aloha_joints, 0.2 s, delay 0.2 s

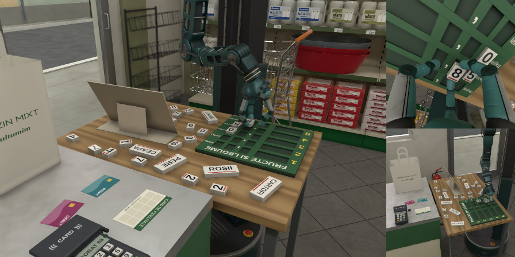R joints -95 -16 118 17 -65 154, 27 266 47, 0 0 -100, 48 -88 0, 46, tips 0 -33 152, 26 15 153, -26 15 153. Torso joints 811. Base. Camera 777 1031 500, -49 -76 -42, -84 54 0
[-1.660, -0.273, 2.055, 0.290, -1.142, 2.693, 0.31, 0.000, -0.033, 0.152, 0.026, 0.015, 0.153, -0.026, 0.015, 0.153, 0.811, 0.000, 0.000, 0.000]

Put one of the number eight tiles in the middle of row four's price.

[-1.653, -0.278, 2.033, 0.291, -1.114, 2.691, 0.21, 0.000, -0.033, 0.153, 0.020, 0.011, 0.151, -0.020, 0.012, 0.151, 0.811, 0.000, 0.000, 0.000]
